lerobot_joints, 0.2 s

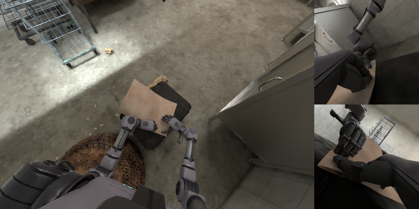R joints 0 -7 76 75 -66 -99, 407 15 267, 22 60 -77, 26 72 64, 34, tips 100 36 83, 24 84 125, 5 84 125, -14 80 121, -32 64 110. L joints -15 0 105 61 -79 -85, 312 80 292, 9 -40 -91, -19 89 -41, 0, tips 14 -47 121, 21 -52 125, 5 -50 125, -11 -48 122, -28 -48 109. Torso joints 30. Base. Head 20 69. Camera 213 19 1118, 34 12 -93, 34 -94 0
{"right_j1.pos": 0.1, "right_j2.pos": -6.5, "right_j3.pos": 76.2, "right_j4.pos": 74.7, "right_j5.pos": -66.4, "right_j6.pos": -99.2, "right_grip.pos": 35, "right_thumb_x.pos": 100.4, "right_thumb_y.pos": 35.6, "right_thumb_z.pos": 83.0, "right_index_x.pos": 23.9, "right_index_y.pos": 84.1, "right_index_z.pos": 125.3, "right_middle_x.pos": 5.0, "right_middle_y.pos": 84.4, "right_middle_z.pos": 125.3, "right_ring_x.pos": -13.7, "right_ring_y.pos": 79.7, "right_ring_z.pos": 121.4, "right_little_x.pos": -31.5, "right_little_y.pos": 63.6, "right_little_z.pos": 109.8, "left_j1.pos": -15.1, "left_j2.pos": 0.3, "left_j3.pos": 104.9, "left_j4.pos": 61.1, "left_j5.pos": -79.0, "left_j6.pos": -84.5, "left_grip.pos": 0, "left_thumb_x.pos": 14.0, "left_thumb_y.pos": -47.4, "left_thumb_z.pos": 121.5, "left_index_x.pos": 20.9, "left_index_y.pos": -52.3, "left_index_z.pos": 125.3, "left_middle_x.pos": 5.0, "left_middle_y.pos": -50.0, "left_middle_z.pos": 125.0, "left_ring_x.pos": -10.9, "left_ring_y.pos": -48.3, "left_ring_z.pos": 122.2, "left_little_x.pos": -28.4, "left_little_y.pos": -48.4, "left_little_z.pos": 109.1, "t1.pos": 30.4, "forward.pos": 0.0, "left.pos": 0.0, "turn_left.pos": 0.0, "pan.pos": 20.1, "tilt.pos": 68.7}

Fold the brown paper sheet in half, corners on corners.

{"right_j1.pos": 0.4, "right_j2.pos": -6.8, "right_j3.pos": 74.4, "right_j4.pos": 73.6, "right_j5.pos": -65.5, "right_j6.pos": -100.2, "right_grip.pos": 37, "right_thumb_x.pos": 98.7, "right_thumb_y.pos": 29.9, "right_thumb_z.pos": 87.0, "right_index_x.pos": 24.0, "right_index_y.pos": 80.6, "right_index_z.pos": 125.5, "right_middle_x.pos": 5.0, "right_middle_y.pos": 81.2, "right_middle_z.pos": 125.3, "right_ring_x.pos": -13.9, "right_ring_y.pos": 77.4, "right_ring_z.pos": 121.6, "right_little_x.pos": -31.0, "right_little_y.pos": 61.4, "right_little_z.pos": 109.7, "left_j1.pos": -15.2, "left_j2.pos": 0.4, "left_j3.pos": 104.9, "left_j4.pos": 61.0, "left_j5.pos": -79.1, "left_j6.pos": -84.2, "left_grip.pos": 0, "left_thumb_x.pos": 18.5, "left_thumb_y.pos": -71.7, "left_thumb_z.pos": 107.6, "left_index_x.pos": 19.9, "left_index_y.pos": -34.4, "left_index_z.pos": 116.9, "left_middle_x.pos": 5.0, "left_middle_y.pos": -41.1, "left_middle_z.pos": 120.2, "left_ring_x.pos": -11.1, "left_ring_y.pos": -47.1, "left_ring_z.pos": 121.9, "left_little_x.pos": -28.2, "left_little_y.pos": -48.4, "left_little_z.pos": 109.1, "t1.pos": 29.1, "forward.pos": 0.1, "left.pos": -0.1, "turn_left.pos": 0.0, "pan.pos": 20.1, "tilt.pos": 68.7}
